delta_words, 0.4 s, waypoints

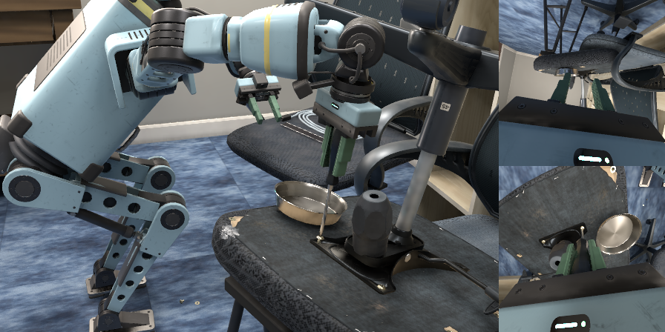R 148 412 842, -13 99 0, -48 -6 87, 26. L 57 521 1331, 29 50 -82, 94 0 34, 40. Camera 1227, 1 44 90, 100 -1 0

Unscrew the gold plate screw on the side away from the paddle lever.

R right 2 down 3 near 3 tipaway 6 ccw 52 close 26 L right 0 tipaway 0
